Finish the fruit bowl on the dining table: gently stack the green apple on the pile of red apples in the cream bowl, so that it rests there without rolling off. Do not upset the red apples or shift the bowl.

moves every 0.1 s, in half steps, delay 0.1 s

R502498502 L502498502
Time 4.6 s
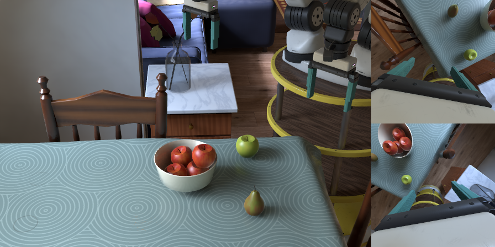C533 R507671642500600500429500570110e571588701 L598687565500600500429500570110e654586626

R513504493498500502500
R530514480494500506500
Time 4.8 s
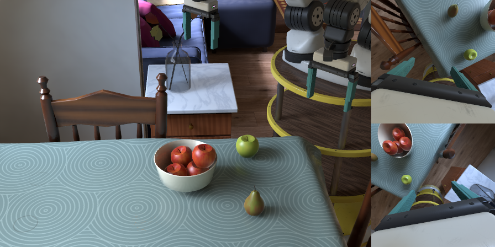C533 R508671641500600499429500570110e572588701 L598687565500600500429500570110e654586626

R551528466491500509500
R567542457487500513500
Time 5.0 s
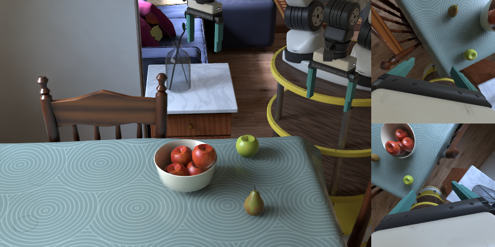C533 R513674637496600496429500570110e575586703 L598687565500600500429500570110e654586626

R572554453485500515500
R572560455485500515500
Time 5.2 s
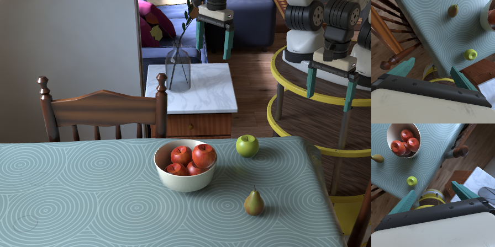C533 R521680632491599491429500570110e579584704 L598687565500600500429500570110e654587626

R569564457485500513500
R567566461485500513500
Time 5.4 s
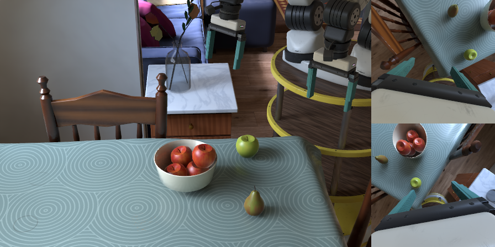C533 R529687627486598485429500570110e582583704 L598687565500600500429500570110e654587626

R561570462485500515500
R557574462485500515500
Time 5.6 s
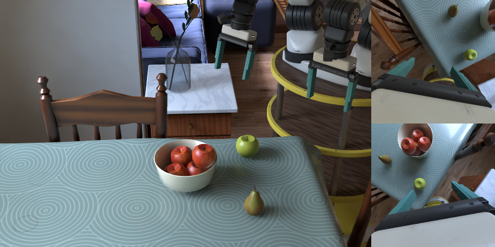C533 R535695623480596480429500570110e584583703 L598687565500600500429500570110e654587626

R553578462485500515500
R547580463485500515500
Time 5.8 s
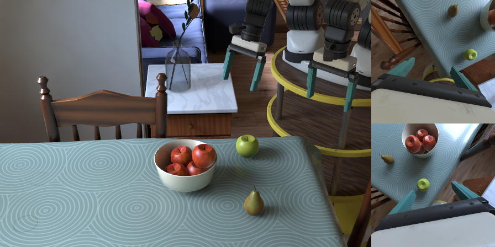C533 R541704618475593475429500570110e585584697 L598687565500600500429500570110e654587626

R538572469487500511500
R526556478491500509500
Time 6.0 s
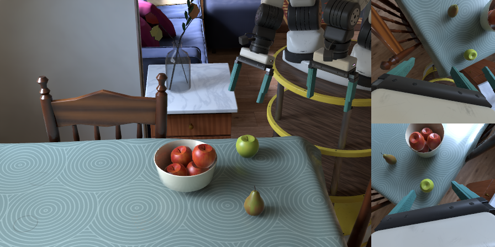C533 R546713615471591471429500570110e589585689 L598687565500600500429500570110e654587626

R517546483491500507500
R517546483491500507500
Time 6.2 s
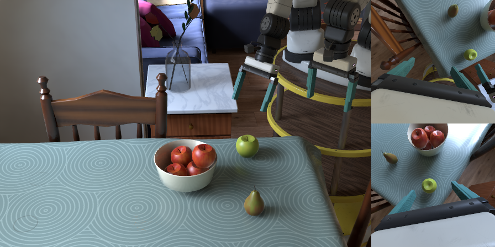C533 R548718612469589468429500570110e595587681 L598687565500600500429500570110e654587626

R515552483491500507500
R512560479491500509500
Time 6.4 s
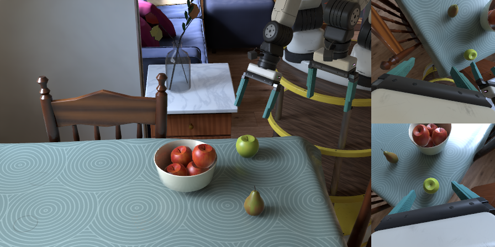C533 R550724610467588465429501570110e608591669 L598687565500600500429500570110e654587626

R504556478491500511500
R497544482491500511500
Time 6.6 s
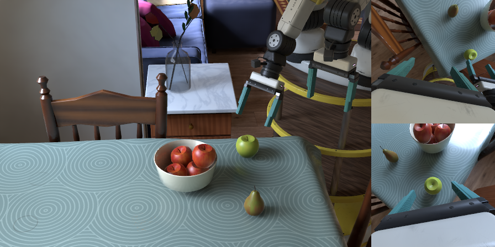C533 R550731608464585463428500570110e621601656 L598687565500600500429500570110e654587626

R495528490493500508500
R498512498
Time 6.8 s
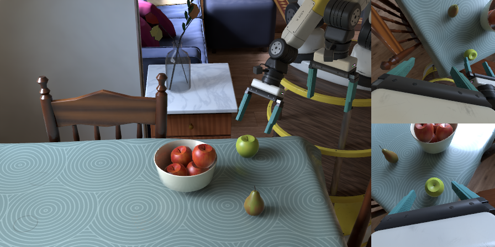C533 R550734606461583461428500570110e627607650 L598687565500600500429500570110e654587626

R500502502
hold
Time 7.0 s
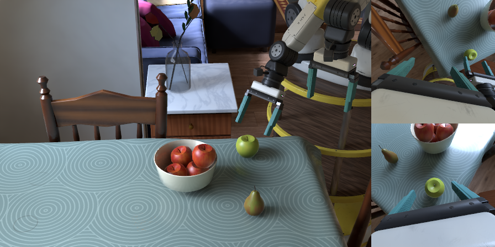C533 R550735606461583460428500570110e628608649 L598687565500600500429500570110e654587626

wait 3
R500498504
hold
R500498504
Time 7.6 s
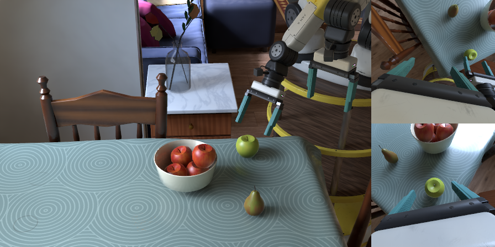C533 R550734606461583460428500570110e628608649 L598687565500600500429500570110e654587626

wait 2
R492532495
R485562489
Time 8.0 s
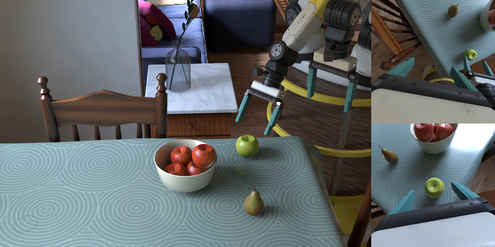C533 R550734606461583460428500570110e628608649 L598687565500600500429500570110e654587626

R483572487498502500500
R487564487
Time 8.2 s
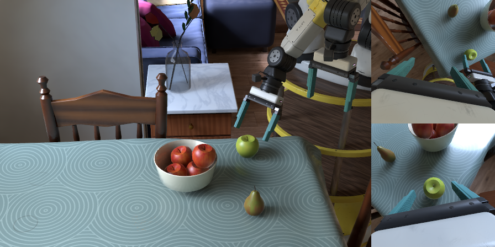C533 R547743604461583460429500570110e627619640 L598687565500600500429500570110e654587626

R490548493
R494532496
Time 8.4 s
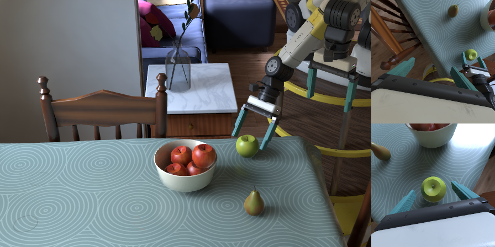C533 R546750603461583460429500571110e626625636 L598687565500600500429500570110e654586626

R496514500
hold
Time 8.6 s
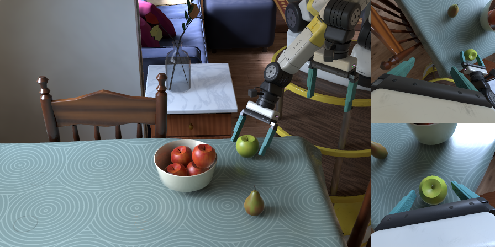C533 R546753602461583460429500571110e626627635 L598687565500600500429500570110e654586626

R500498502
R500498502500500500463
hold
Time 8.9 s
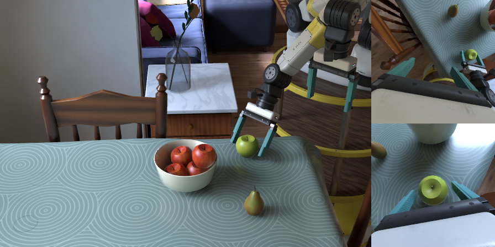C533 R545753602461583460429500571110e626627635 L598687565500600500429500570110e654586626

hold
hold
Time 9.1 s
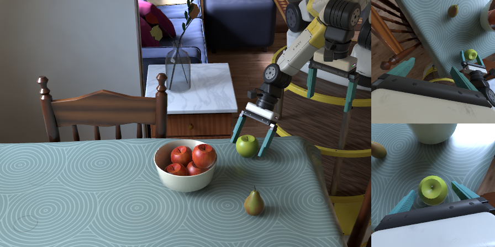C533 R545753602461583460429500571100e626627635 L598687565500600500429500570110e654586626

hold
hold
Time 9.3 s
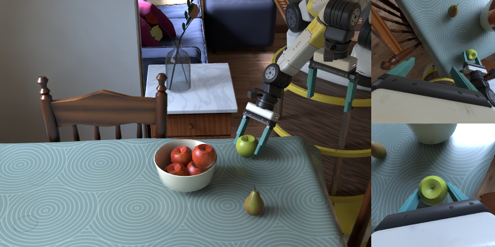C533 R545753602461583460429500571078e626627635 L598687565500600500429500570110e654587626

hold
R502500502500500500494
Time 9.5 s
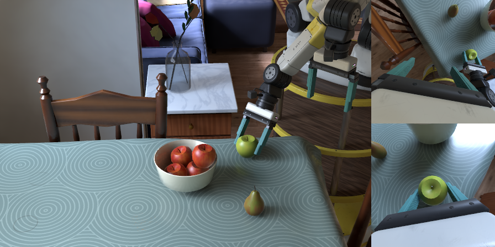C533 R545753602461583460429500571077e626627635 L598687565500600500429500570110e654587626

hold
hold
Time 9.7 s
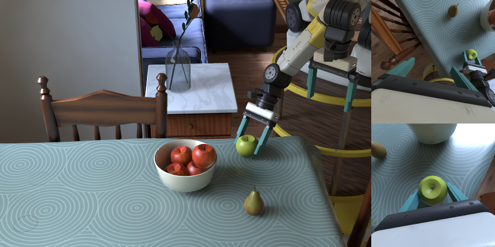C533 R545753602460583460429500571077e626627635 L598687565500600500429500570110e654587626

hold
R496476500e491482509
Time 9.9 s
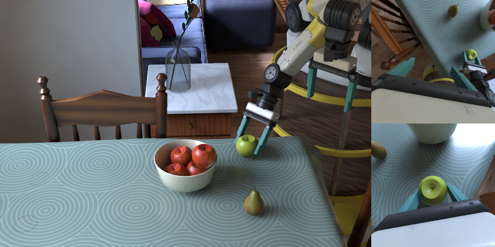C533 R546753602460583460429500571077e626627635 L598687565500600500429500570110e654587626

R488454495e482456525
R475436486e459436537
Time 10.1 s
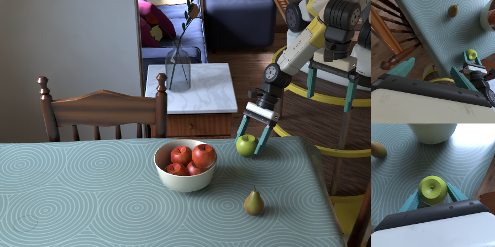C533 R545750602461583460429500570077e625623637 L598687565500600500429500570110e654587626

R463426479500500498500e434424549
R456424473502502494500e397414566
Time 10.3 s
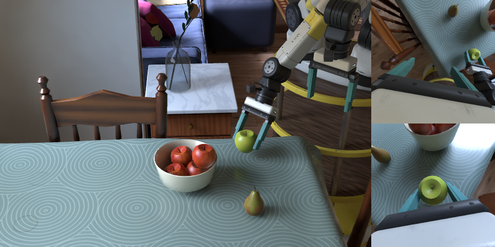C533 R542743599461583460429500570077e618614642 L598687565500600500429500570110e654586626

R450430468505504492500
R450440470502504494500
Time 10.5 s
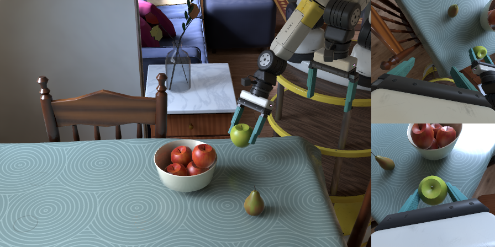C533 R537735596463585462430501571077e604605651 L598687565500600500429500570110e654586626

R456448475500502496500
R462456477500502496500e374486571
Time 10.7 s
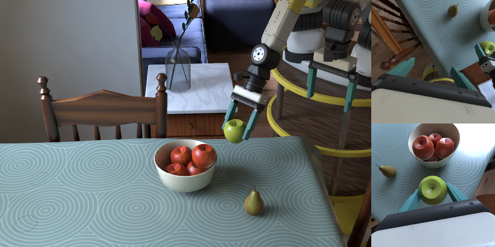C533 R531730593463586464431501572077e587600661 L598687565500600500429500570110e654586626

R460458475500502496500e400502555
R450454466503504492500e404518543
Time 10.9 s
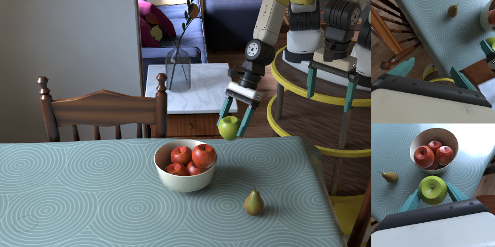C533 R527725590464586465432501573077e577600667 L598687565500600500429500570110e654586626

R437448457505504490500e405532531
R429450453505504490500e417544514
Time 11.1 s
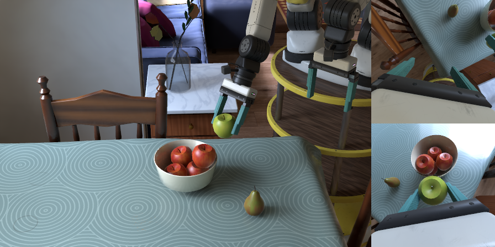C533 R521720585466588467433502574077e567603671 L598687565500600500429500570110e654586626

R424458450503504490500
R420470446503504492500
